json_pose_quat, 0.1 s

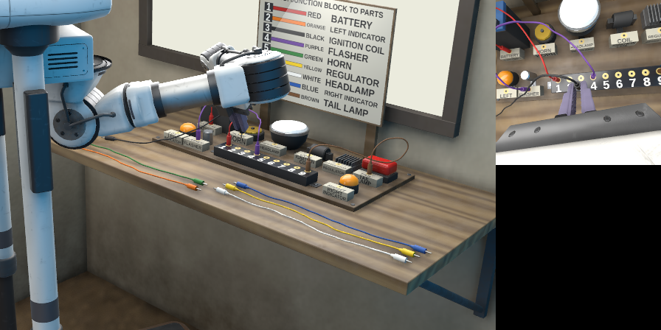R 743 233 116, 47 25 -85, 46 -89 0, 10. Base. Camera -218 -1372 727, 49 80 -36, 86 -51 5
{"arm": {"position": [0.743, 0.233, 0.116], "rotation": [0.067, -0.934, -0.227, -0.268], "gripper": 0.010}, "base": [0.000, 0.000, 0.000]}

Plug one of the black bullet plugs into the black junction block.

{"arm": {"position": [0.756, 0.238, 0.104], "rotation": [0.061, -0.929, -0.178, -0.320], "gripper": 0.000}}
